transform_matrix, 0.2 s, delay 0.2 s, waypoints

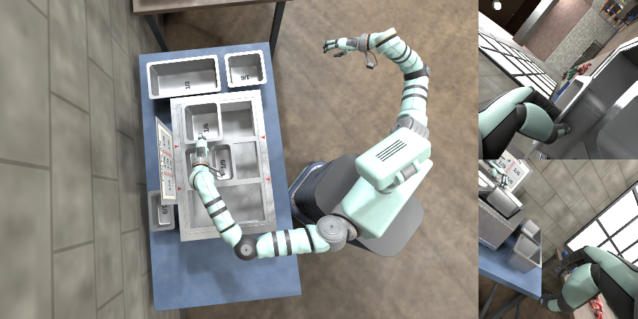R 521 -331 262, 34 16 -93, 84 40 37, 37, tips 13 15 104, 18 64 105, 3 65 105. L 705 250 184, 39 -37 -84, -59 60 -54, 0, tips 14 -31 104, 17 -44 105, 5 -43 104. Base. Camera 435 350 1349, 9 -11 -99, -78 -63 0
right matrix: -0.427 0.839 0.337 0.521 0.904 0.395 0.161 -0.331 0.002 0.374 -0.927 0.262; gripper: 0.037; thumb: 0.013 0.015 0.104; index: 0.018 0.064 0.105; middle: 0.003 0.065 0.105
left matrix: -0.705 -0.595 0.387 0.705 -0.709 0.600 -0.370 0.250 -0.012 -0.535 -0.844 0.184; gripper: 0.000; thumb: 0.014 -0.031 0.104; index: 0.017 -0.044 0.105; middle: 0.005 -0.043 0.104
base: 0.000 0.000 0.000

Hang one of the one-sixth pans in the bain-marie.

right matrix: -0.422 0.842 0.336 0.520 0.906 0.391 0.159 -0.331 0.002 0.372 -0.928 0.263
left matrix: -0.701 -0.632 0.330 0.722 -0.713 0.630 -0.307 0.261 -0.014 -0.451 -0.892 0.172; thumb: 0.016 -0.048 0.097; index: 0.017 -0.034 0.101; middle: 0.004 -0.038 0.101
